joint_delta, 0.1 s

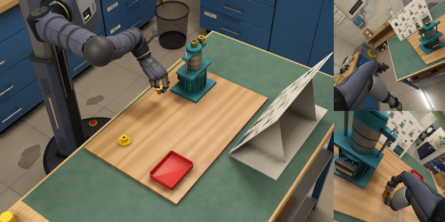R joints 103 33 -122 128 51 -85 128, 453 -140 84, 0 0 -100, 91 -42 0, 19, tips 15 30 124, 24 63 125, 6 65 125, -11 43 56, -22 42 51. L joints 82 87 -45 130 93 -88 34, 393 328 331, 0 0 -100, -99 17 0, 96, tips 15 12 123, 21 -106 124, 4 -106 125, -13 -107 122, -28 -104 102. Torso joints 726. Base. Camera 908 -1399 1261, -23 68 -70, 96 29 -3

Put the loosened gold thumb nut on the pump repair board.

R462488481482458507522485t501516495i499494498m500491497r500500500l500500500 L502499501499502497500500 T498 B500500500
